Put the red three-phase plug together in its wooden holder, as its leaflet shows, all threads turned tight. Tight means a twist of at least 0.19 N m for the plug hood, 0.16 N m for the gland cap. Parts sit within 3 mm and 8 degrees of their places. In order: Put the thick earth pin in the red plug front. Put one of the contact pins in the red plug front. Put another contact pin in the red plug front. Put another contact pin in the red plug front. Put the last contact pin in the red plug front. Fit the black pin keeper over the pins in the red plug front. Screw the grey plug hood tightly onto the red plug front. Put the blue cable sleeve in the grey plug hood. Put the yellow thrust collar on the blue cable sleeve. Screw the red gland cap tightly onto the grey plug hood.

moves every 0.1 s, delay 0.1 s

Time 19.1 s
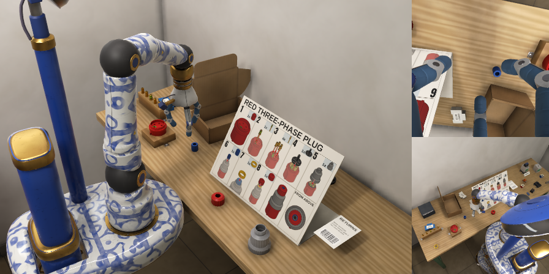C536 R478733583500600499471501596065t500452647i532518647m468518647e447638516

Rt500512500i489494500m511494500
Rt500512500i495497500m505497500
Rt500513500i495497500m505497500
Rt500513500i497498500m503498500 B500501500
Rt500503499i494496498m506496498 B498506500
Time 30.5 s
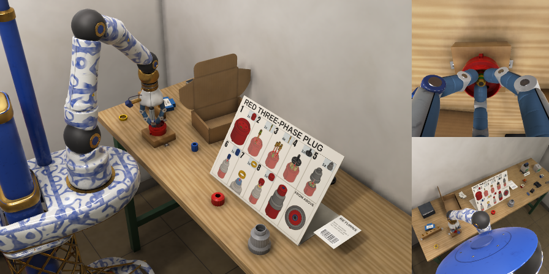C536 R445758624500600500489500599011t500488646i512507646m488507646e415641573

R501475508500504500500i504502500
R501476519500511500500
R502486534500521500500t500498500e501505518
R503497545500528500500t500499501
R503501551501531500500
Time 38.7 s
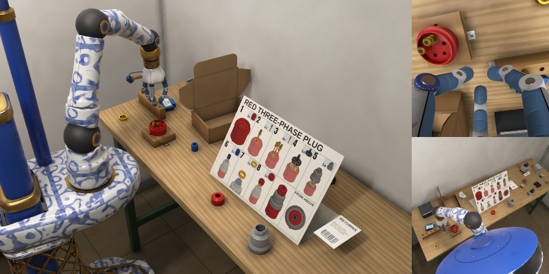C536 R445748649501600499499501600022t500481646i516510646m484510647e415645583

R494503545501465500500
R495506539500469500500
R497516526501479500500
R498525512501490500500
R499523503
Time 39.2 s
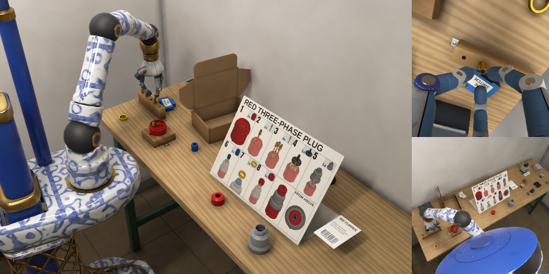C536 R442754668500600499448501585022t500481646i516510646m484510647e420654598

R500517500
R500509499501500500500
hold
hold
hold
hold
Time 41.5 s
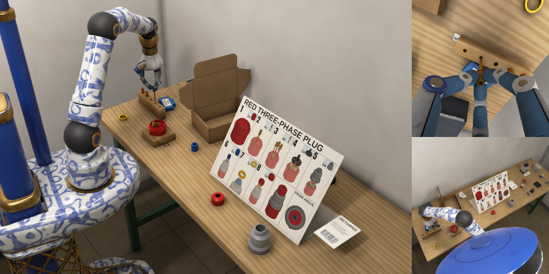C536 R442744667501600500446500584007t500489646i510506646m490506646e419652595

R508490454
R508498450
R508500450
R507500458
R505500469
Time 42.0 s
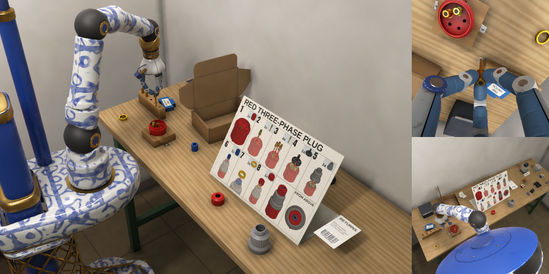C536 R446738643501600501446500584007t500489646i510506646m490506646e415642576

R503500482
R501500493
R500500498
hold
hold
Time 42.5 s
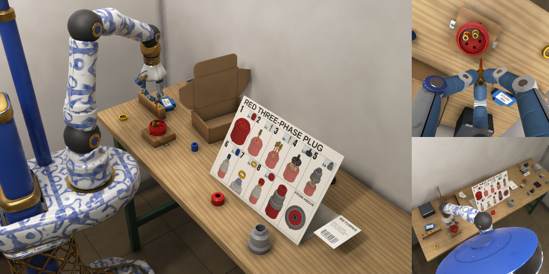C536 R448738634501600500446500584007t500489646i510506646m490506646e413640570

R504500493
R508500486
R510502482
R509507482
R506513489
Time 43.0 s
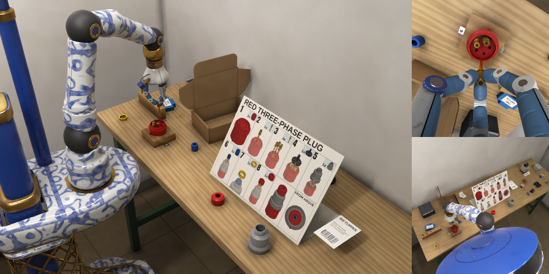C536 R451739628501600500446500584007t500489646i510506646m490506646e413640567

R502517496
R500515499
R500510499
R500508500
R500507500
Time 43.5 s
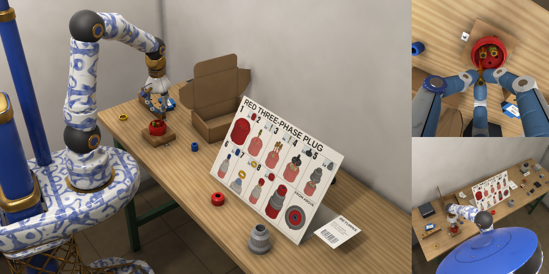C536 R452747626501600500446500584007t500489646i510506646m490506646e414640569

R500504500
hold
hold
R500507500
R500515500
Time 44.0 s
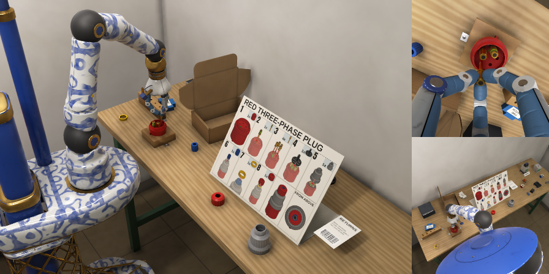C536 R452749626501600500446500584007t500489646i510506646m490505646e415640570

R500519500
R500519500
R500515499
R500510499e501502508
R500505499e499501506
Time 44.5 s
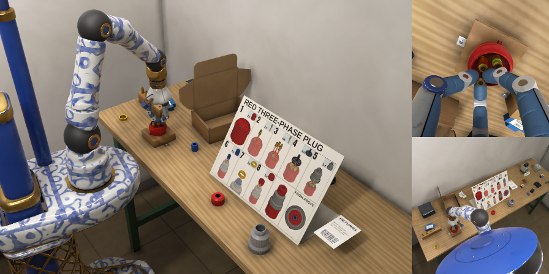C536 R453758626500600500446500584007t500489646i510506646m490506646e418642574

Re500501502
hold
hold
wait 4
Rt500507496i491494495m510494494
R500501500500501500500t500502499i497498498m504498498
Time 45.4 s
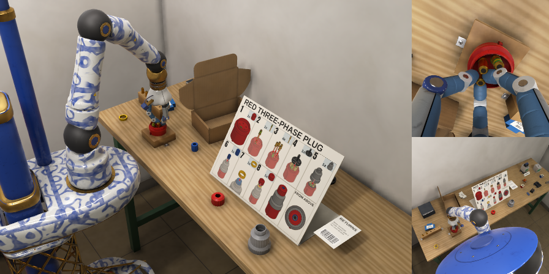C536 R453759626500600500446500584007t500489646i510506646m490505646e418643576

Rt500499500i501500500m499500500
R500499499t500499500i501501500m499501500
R500489499t500498500i502501500m498501500
R500477500500499500500t500498500i502501500m498501500
R499462501t500495500i505502500m495503500
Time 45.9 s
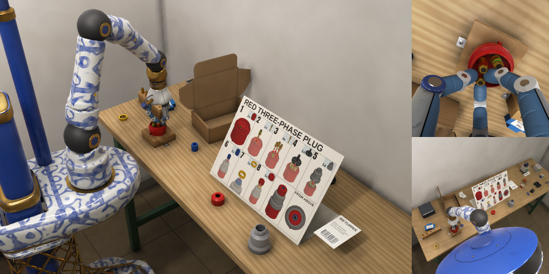C536 R453757626500600500447500585011t500487646i512507646m488507647e417642575

R498453504500501500500t500495500i504502500m496503500
R492455516500507500500m497502500
R485464532499514500500t500498500
R480483546499519501500
R478502553500522501500i501500500
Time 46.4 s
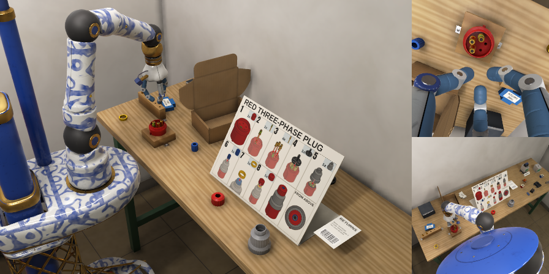C536 R449735633501600500456500590021t500482646i516509646m484509647e412640569

R480515555501523500500
R482521554501523500500
R483524553501524500500
R484525552501523500500
R486523548501521500500
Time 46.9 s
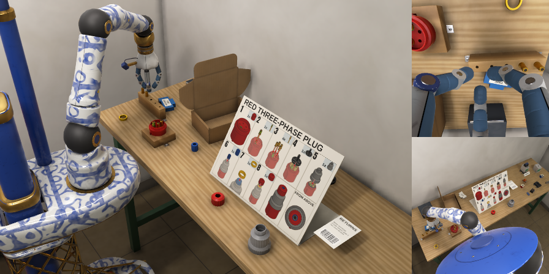C536 R438742662500600499498501600022t500481646i517509646m484509647e415648591

R488520541501518500500
R491515530502513500500
R494510520502509500500
R497505510
hold
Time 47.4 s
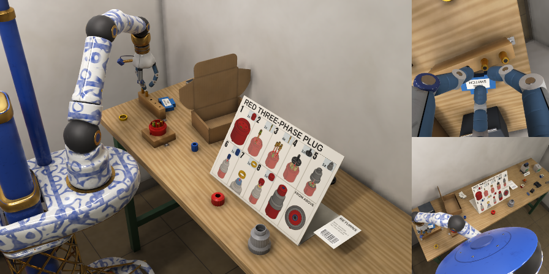C536 R431751681500600499527501596022t500481646i517509646m484509647e415660607

hold
hold
R500510500
R500519500
R500520500
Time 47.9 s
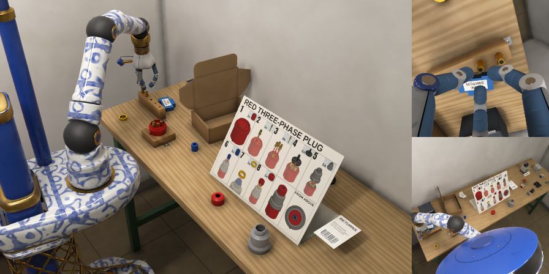C536 R431753682500600500528500596022t500481646i517509646m484509647e415661608

R500516500
R500509500
hold
Ri502503502
Ri502504502
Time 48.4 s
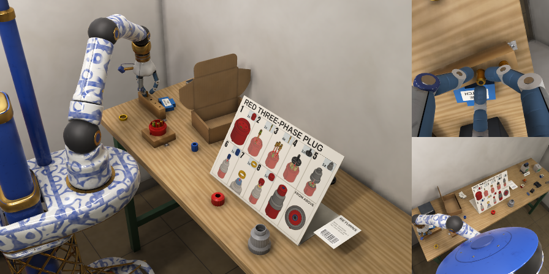C536 R431760682500600500528500596020t500481646i515506646m484509647e415663610

Ri503505502
hold
Ri503506502
Rm501500500
Rt500504500i497501501m504497500
Ri497500501
Ri497500501m505497500
Rt500504501i496499501m505498500
Rt500504501i496499501m505498500
Rt500505500i495499500m501500500
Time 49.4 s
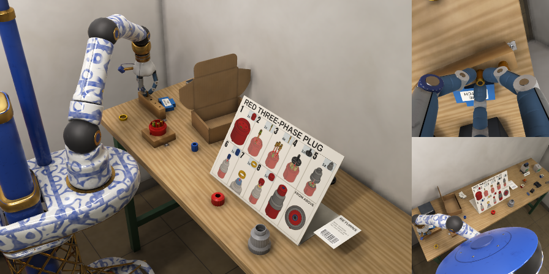C536 R431760682500600500528500596011t500486646i512505647m488506647e415663610

Rt500502499i496499498m504498498
Rt500506496i491496494m509495494
Rt500509494i487492491m515491491
Rt500511494i486492491m515491491
R500494499t500510495e495498499
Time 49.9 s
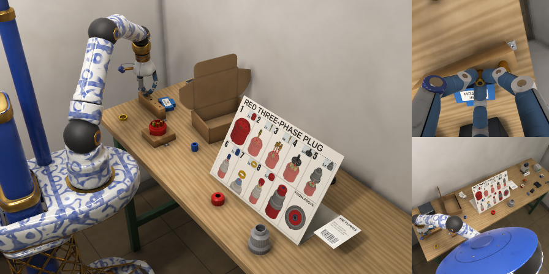C536 R431760682500600500528500596007t500488646i510505646m490506647e415663610

R500484500m514492492
R500472500
R500463500
R502461494
R504464486
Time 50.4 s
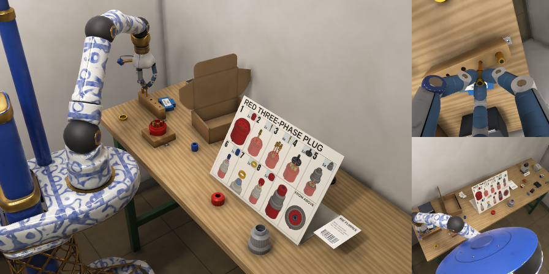C536 R431749682500600500528500596007t500488646i510504646m490505646e413660607

R509475474
R513489462
R515497456
R516499455
R516499455
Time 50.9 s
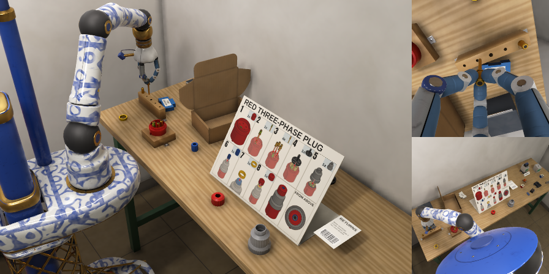C536 R437738666500600501528499596007t500488646i510504646m490505646e414649593

R516499455
R515500456
R514500459
R511499467
R508499476
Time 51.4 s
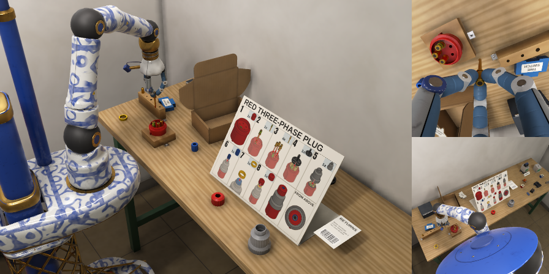C536 R446738642500600501528499596007t500488646i510504646m490505646e413642576

R505500486
hold
hold
R500500499499500500500
R502500491
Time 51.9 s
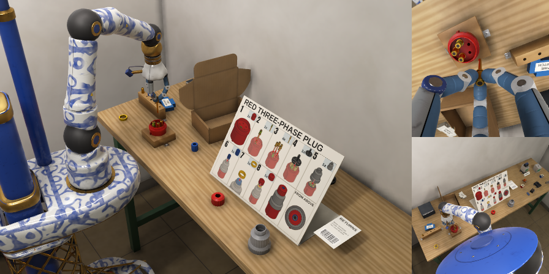C536 R448738636500600500528500596007t500488646i510504646m490505646e412640572

R503503484
R502511486
R501518493
R501518497
R500513499
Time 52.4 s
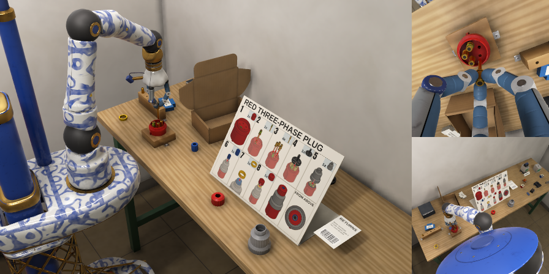C536 R450743630500600500528500596007t500488646i510504646m490505646e412640570

R500510500
R500508500
R500505500
hold
hold
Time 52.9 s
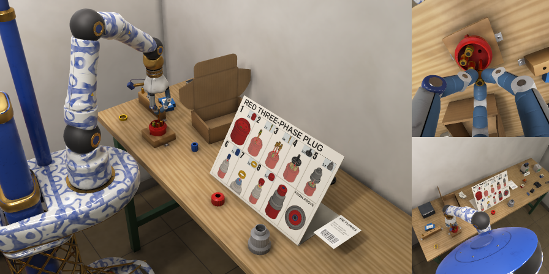C536 R450749630500600500528500596007t500488646i510504646m490505646e414641573

hold
R500507500
R500515500
R500519500
R500518499
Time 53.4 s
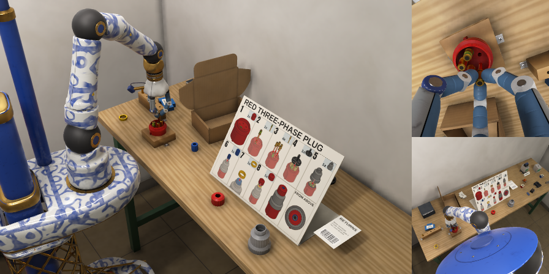C536 R450753630500600500528500596007t500488646i510504646m490505646e415642575

R500515499m515493492
R500511500
hold
R500501499
hold
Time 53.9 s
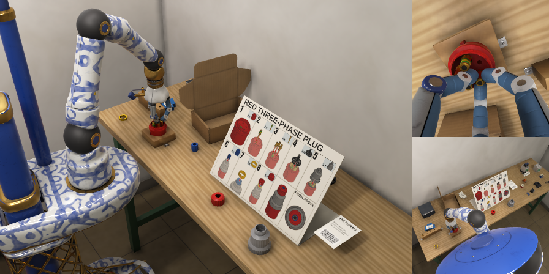C536 R450759630500600500528500596007t500488646i510504646m491506647e417643579

hold
R500500500500501500500t500507496i489495494m510494494
Rt500503499i496498498m504498498
R500500500500501500500t500499500i501500500m499500500
R500499500t500499500i501501500m499501500
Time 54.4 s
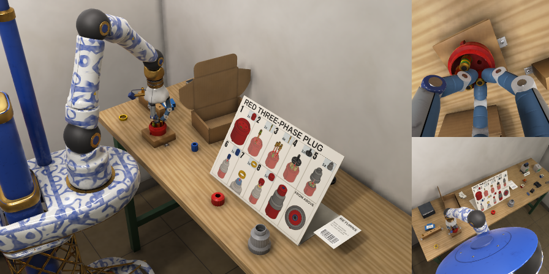C536 R450759630500600500529500596008t500488646i511505647m490506647e417643578

R501490500t500498500i501501500m498501500
R500480501500498500500t500498500i501501500m498501500
R496475508500493500500t500495500i505503500m494503500
R493476519500488500500i504503500m495503500
R489486533500481500500i503503500
